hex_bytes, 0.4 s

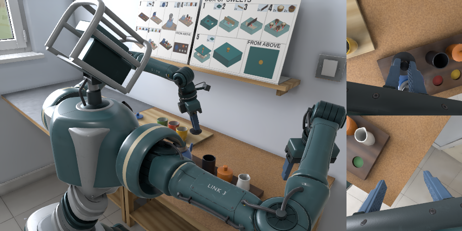R 355 445 621, 0 97 26, 100 -1 1, 72. L 94 463 969, 26 96 6, 26 -1 -97, 16. Base. Camera 631, 0 40 92, 100 -1 0

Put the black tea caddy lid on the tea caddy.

80080080080080080057B8A2ACA86F7A27E2940EC0800800800
